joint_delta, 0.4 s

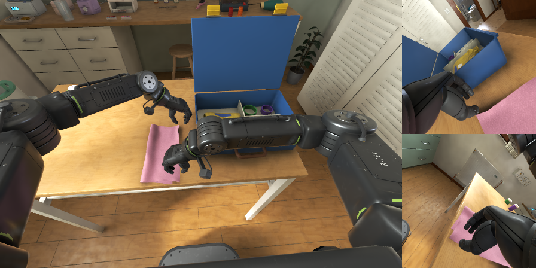R joints 70 30 -90 120 64 -54 11, 369 49 57, 0 0 -100, 16 99 0, 21, tips 12 22 104, 18 56 106, 4 56 105, -11 57 102, -23 59 92. L joints 83 26 -97 70 116 -52 -53, 576 38 58, 0 0 -100, -8 100 0, 22, tips 12 -22 104, 18 -56 105, 4 -57 106, -10 -57 102, -23 -59 92. Torso joints 677. Base. Camera 130 -6 540, 62 -5 -79, -8 -100 0

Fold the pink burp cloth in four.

R494491505504464484557501t500500500i500500500m500500500r500500500l500500500 L505521501520497500508501t500500500i500500500m500500500r500500500l500500500 B500500500
